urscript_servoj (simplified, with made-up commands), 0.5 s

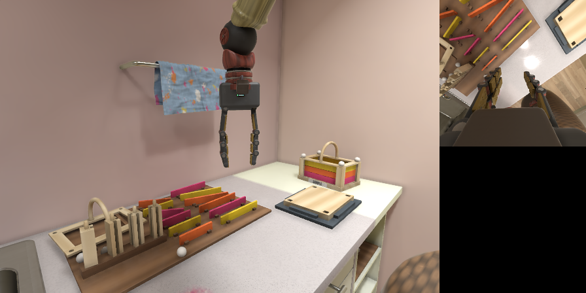R joints 7 7 21 104 -1 47 27, 532 -66 221, -1 -1 -100, -56 -83 1, 55. Torso joints 329. Base. Camera 115 313 351, 78 -60 -18, -61 -79 -1
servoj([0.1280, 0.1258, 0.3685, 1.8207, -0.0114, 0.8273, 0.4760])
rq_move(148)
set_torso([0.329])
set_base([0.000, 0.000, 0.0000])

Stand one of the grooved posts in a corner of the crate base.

servoj([-0.0302, 0.2388, 0.3767, 1.7193, -0.0031, 0.8002, 1.0105])
rq_move(182)
